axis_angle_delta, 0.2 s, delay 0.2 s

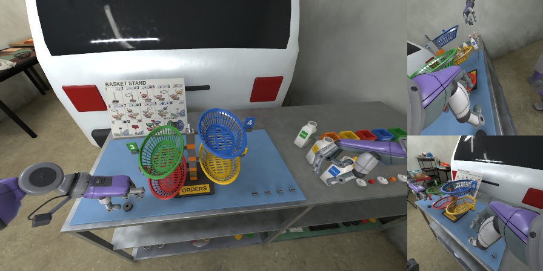R 310 -331 1055, -17 47 -87, 94 34 0, 17, tips 15 31 124, 24 63 125, 6 63 125, -10 40 66. L 359 197 903, -5 -17 -98, -26 95 -15, 28, tips 16 -17 107, 16 -77 107, 6 -44 74, -10 -40 66. Base. Head -6 44. Camera 135 -9 1388, 72 -8 -69, -11 -99 0

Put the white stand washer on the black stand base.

right position: 0.0 0.0 0.0; gripper: 1.7; thumb: 0.0 0.0 0.0; middle: 0.0 0.0 0.0; ring: 0.0 0.0 0.0
left position: 7.4 4.8 -4.8; rotation: 0.55 -0.08 0.83 13.9; gripper: 2.8; thumb: 0.0 0.0 0.0; index: 0.0 -0.1 0.0; middle: 0.0 0.0 0.0; ring: 0.0 0.0 0.0
base: 0.0 0.0 0.0
head: -0.2 0.0
